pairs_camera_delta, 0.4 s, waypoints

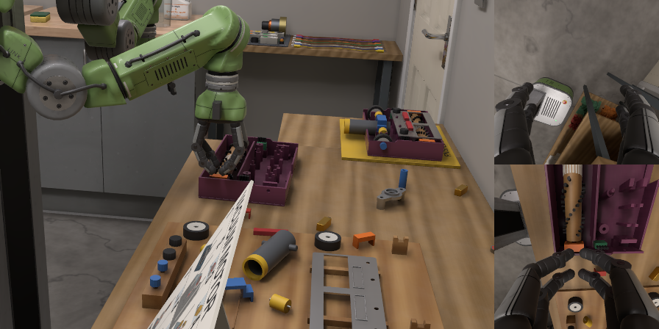R -53 1 1283, -4 95 32, 99 8 -12, 7, tips 18 -11 146, 18 12 146, -18 10 146, -18 -11 146. L -281 -208 1866, -4 94 35, 95 -7 30, 126, tips 18 74 147, 18 -74 147, -18 -74 147, -18 74 147. Base. Camera 524, 4 -94 -35

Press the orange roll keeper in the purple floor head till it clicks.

R: position x=-5 y=+13 z=+5 grip=-1 thumb thumb_x=+0 thumb_y=+0 thumb_z=+1 index index_x=+0 index_y=-1 index_z=+1 middle middle_x=+0 middle_y=+2 middle_z=+1 ring ring_x=+0 ring_y=-1 ring_z=+1 | L: position x=+0 y=+0 z=-1 rotation rx=+0.3 ry=+0.1 rz=-0.1 | base forward=-1 left=+0 turn_left=+0.0
